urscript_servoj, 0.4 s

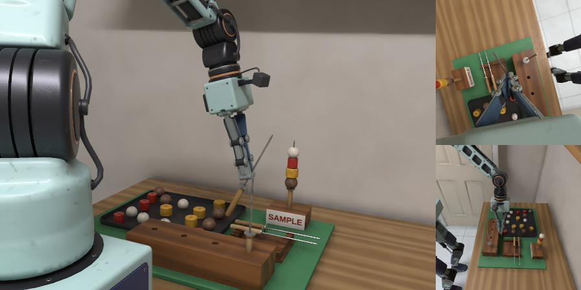R joints -36 37 -45 101 12 51 81, 524 -54 1025, 0 -27 -96, -100 2 0, 2. Torso joints 423. Base. Camera -258 -327 1256, 90 39 -22, 40 -92 3
servoj([-0.6225, 0.6458, -0.7796, 1.7662, 0.2073, 0.8817, 1.4117])
rq_move(251)
set_torso([0.423])
set_base([0.000, 0.000, 0.0000])

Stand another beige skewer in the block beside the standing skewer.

servoj([-1.0569, 0.8237, -0.9538, 1.8838, -0.0284, 0.8978, 1.8389])
rq_move(255)
